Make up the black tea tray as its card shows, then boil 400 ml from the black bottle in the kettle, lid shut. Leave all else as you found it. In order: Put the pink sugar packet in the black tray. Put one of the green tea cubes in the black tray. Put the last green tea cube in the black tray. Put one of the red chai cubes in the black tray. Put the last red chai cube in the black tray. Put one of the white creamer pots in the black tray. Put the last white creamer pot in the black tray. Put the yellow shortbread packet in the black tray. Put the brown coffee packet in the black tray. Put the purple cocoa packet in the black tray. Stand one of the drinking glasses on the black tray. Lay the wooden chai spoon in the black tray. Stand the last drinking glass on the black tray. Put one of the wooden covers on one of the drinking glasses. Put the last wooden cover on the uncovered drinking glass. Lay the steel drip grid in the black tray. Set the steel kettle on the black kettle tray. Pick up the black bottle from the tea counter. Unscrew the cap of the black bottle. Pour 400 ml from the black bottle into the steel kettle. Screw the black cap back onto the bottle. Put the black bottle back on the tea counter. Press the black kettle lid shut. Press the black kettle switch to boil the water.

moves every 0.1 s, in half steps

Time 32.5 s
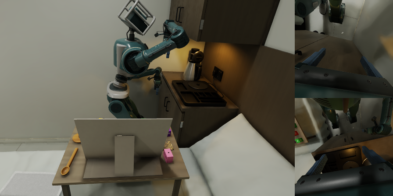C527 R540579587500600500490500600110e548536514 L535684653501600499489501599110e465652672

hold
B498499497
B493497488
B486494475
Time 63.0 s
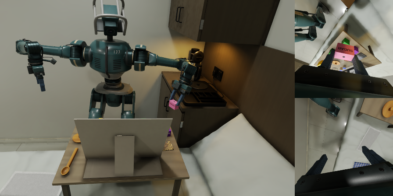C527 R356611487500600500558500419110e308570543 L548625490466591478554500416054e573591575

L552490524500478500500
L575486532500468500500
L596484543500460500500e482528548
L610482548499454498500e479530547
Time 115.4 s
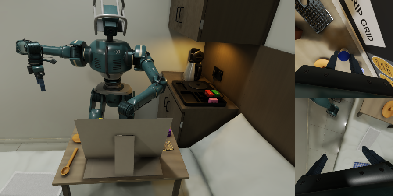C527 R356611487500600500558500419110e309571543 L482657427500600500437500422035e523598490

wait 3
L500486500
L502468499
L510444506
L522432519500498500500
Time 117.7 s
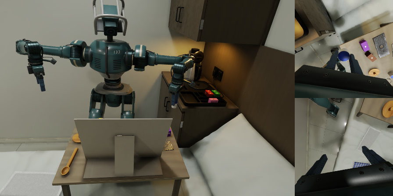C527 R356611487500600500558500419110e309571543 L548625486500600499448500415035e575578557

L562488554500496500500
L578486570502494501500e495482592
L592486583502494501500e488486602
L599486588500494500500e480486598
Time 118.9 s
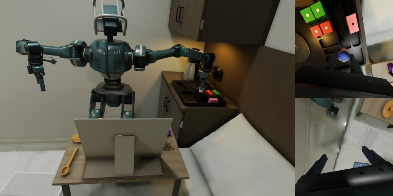C527 R356611487500600500558500419110e309571543 L603620537499600499457499410035e563571601

L552512550501498498500e494506510
L529516525
L511512510
hold
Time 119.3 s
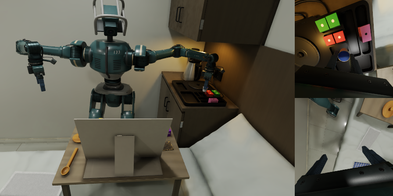C527 R356611487500600500558500419110e309571543 L613623546500600500458500409035e562572602

hold
hold
hold
L500506500
L500516500
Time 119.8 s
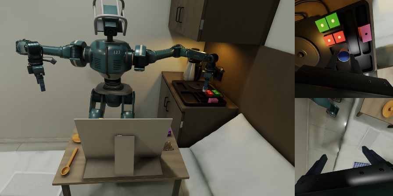C527 R356611487500600500558500419110e309571543 L613623546500600500458500409035e562572603

L500530500
L500538500
L500538500
L498536501
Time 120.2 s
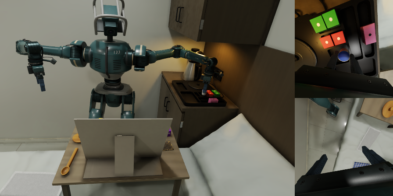C527 R356611487500600500558500419110e309571543 L613630546500600500458500409035e562573603

L498530501
L500526500
L500520500
L500516500e502512499
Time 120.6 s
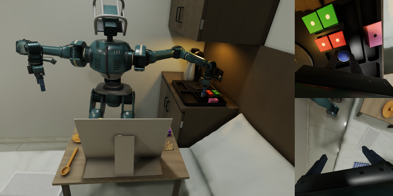C527 R356611487500600500558500419110e309571543 L613636546500600500458500409035e562574603

hold
hold
hold
hold
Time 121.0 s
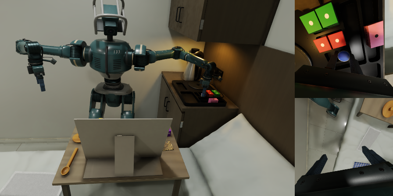C527 R356611487500600500558500419110e308570543 L612637546500600500458500409035e562576603

L500500500500498500505
hold
L500500500500500500500
hold
L500498500
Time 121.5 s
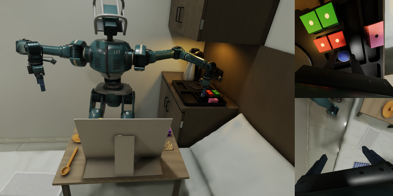C527 R356611487500600500558500419110e308570543 L612637546500600500459500409040e562576603

L500486500
L499472498
L494464493
L485464483
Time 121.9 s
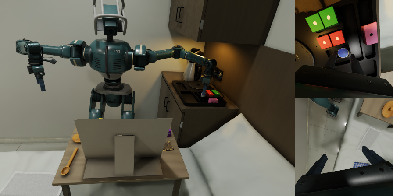C527 R356611487500600500558500419110e308570543 L612632546501600500459500409040e562574603

L465476462499502498500
L446492438498504499500
L426500416497504497500e513504478
L414502403499504496514e520508466
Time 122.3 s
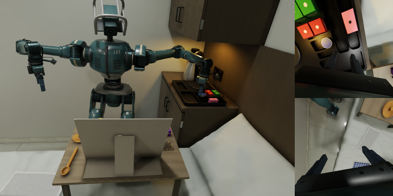C527 R356611487500600500558500419110e309570543 L599629531503600499457500410040e564573600

L407502398499506496500e525510454
L405502399497506497500
L402504402497506497500
L399504407497506497500
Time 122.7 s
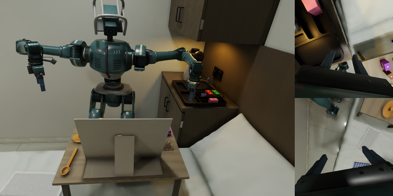C527 R356611487500600500558500419110e309570543 L579629510505600497453500412054e569574589

L398506409497506497500
L394508412497506497500
L390508413497504497500
L392508419497504497500
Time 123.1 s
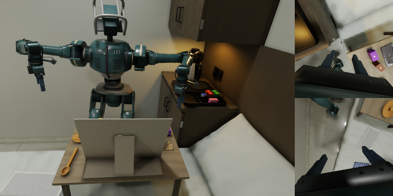C527 R356611487500600500558500419110e309570543 L559631494508600496450500414054e574577569

L405508430497504497500
L421508444498504499500
L442506459498504499500
L455504469
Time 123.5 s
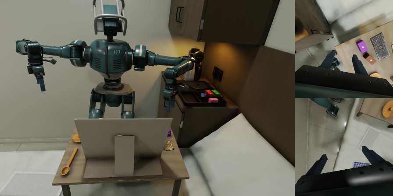C527 R356611487500600500558500419110e309570543 L542632482509599494447500415054e574580551

L447504462498502499500
L427508451498504499500
L407512436497506497500e466512393
L395512424497506497500e450512381
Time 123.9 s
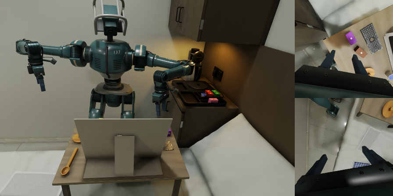C527 R356611487500600500558500419110e309571543 L525634470511599492444500417054e570584534

L388512420497506495500
L388516422497504497500
L390518419497504497500
L389518417497506497500
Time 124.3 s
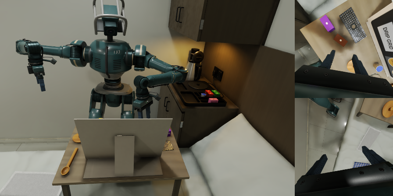C527 R356611487500600500558500419110e309570543 L505636455513599491442500418054e554587509

L391520415497506497500
L393520414495504497500
L394520412495504497500
L397522413496506499500
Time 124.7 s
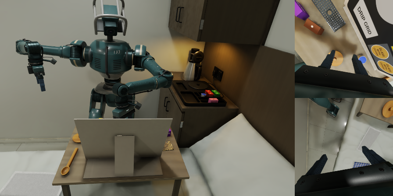C527 R356611487500600500558500419110e309570543 L479641435515598489439501420054e531590491

L406522419498506499500
L420524430498504499500
L447524454496502499500
L471524475
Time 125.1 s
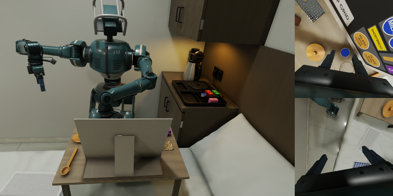C527 R355611487500600500558500419110e309570543 L464646422516598487438500422054e508591485

L493514487
hold
hold
L500500500
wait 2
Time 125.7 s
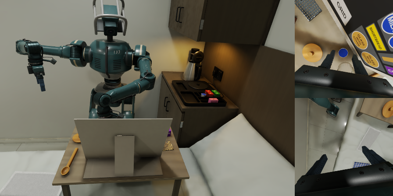C527 R356611487500600500558500419110e309570543 L464647421516598487438500422054e505591484

L500510500
L498520501
L499534502
L499540502500502500490
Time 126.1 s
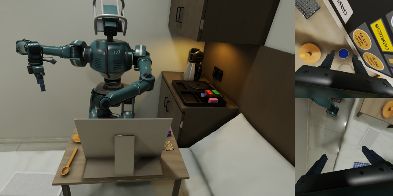C527 R356611487500600500558500419110e309570543 L463652422516598487438500422054e505593485

L500538500
L500526500
L500512500
hold
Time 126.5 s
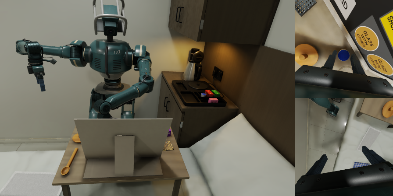C527 R356611487500600500558500419110e309570543 L463657422516598487437500422044e504596485

hold
L500500500500498500490
hold
hold
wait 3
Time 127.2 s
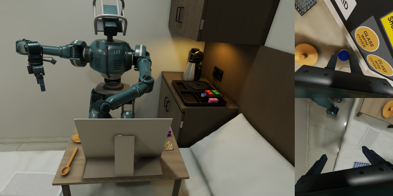C527 R356611487500600500558500419110e309570543 L463657422516598487438500422035e504596485

L500486500
L501468502
L510444508500496500500
L524430521500492500500
